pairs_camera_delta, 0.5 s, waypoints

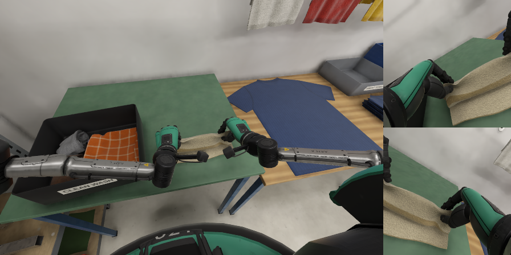R 124 22 614, -25 27 93, -17 -96 23, 10, tips 14 28 125, 24 52 126, 6 53 127, -10 43 56, -22 41 51. L -57 46 590, 8 21 97, 17 96 -22, 2, tips 15 -33 125, 25 -48 125, 5 -52 126, -11 -42 56, -22 -42 51. Base. Head -11 49. Camera 1411, 1 -64 -77

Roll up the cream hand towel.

R: position x=+2 y=+9 z=-7 rotation rx=+12.4 ry=-1.8 rz=+1.7 grip=-10 thumb thumb_x=+2 thumb_y=+21 thumb_z=-6 index index_x=-3 index_y=-12 index_z=-4 middle middle_x=-1 middle_y=-13 middle_z=-7 ring ring_x=+0 ring_y=+0 ring_z=+0 little little_x=+1 little_y=-1 little_z=+1 | L: position x=+2 y=+9 z=-8 rotation rx=+12.5 ry=-1.8 rz=+1.6 grip=-2 thumb thumb_x=+1 thumb_y=-19 thumb_z=-6 index index_x=-3 index_y=+8 index_z=-3 middle middle_x=+0 middle_y=+10 middle_z=-6 ring ring_x=+0 ring_y=+0 ring_z=+0 little little_x=+1 little_y=+0 little_z=+0 | base forward=+0 left=+0 turn_left=+0.0
